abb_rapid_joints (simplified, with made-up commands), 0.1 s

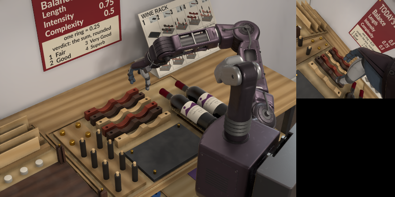R joints 126 53 -118 111 -103 64 -116, 525 -196 256, 0 0 -100, 100 -4 0, 55, tips 13 5 105, 20 71 105, 5 74 105, -8 34 56, -18 32 51. Torso joints 681. Base. Camera -326 833 1209, 49 -62 -61, -79 -62 -1
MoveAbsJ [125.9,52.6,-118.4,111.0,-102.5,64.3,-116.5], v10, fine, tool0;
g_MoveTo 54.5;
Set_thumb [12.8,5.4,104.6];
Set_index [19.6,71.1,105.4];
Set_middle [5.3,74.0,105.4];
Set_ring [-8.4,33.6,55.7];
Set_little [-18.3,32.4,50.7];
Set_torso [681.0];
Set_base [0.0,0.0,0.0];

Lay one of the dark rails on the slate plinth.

MoveAbsJ [118.8,51.6,-120.9,110.0,-111.5,60.5,-109.4], v300, fine, tool0;
g_MoveTo 33.4;
Set_thumb [12.8,18.0,104.6];
Set_index [19.6,62.0,105.3];
Set_middle [5.4,62.0,105.4];
Set_ring [-8.4,33.9,55.8];
Set_little [-17.8,32.7,51.2];
Set_base [-0.1,-0.1,0.0];
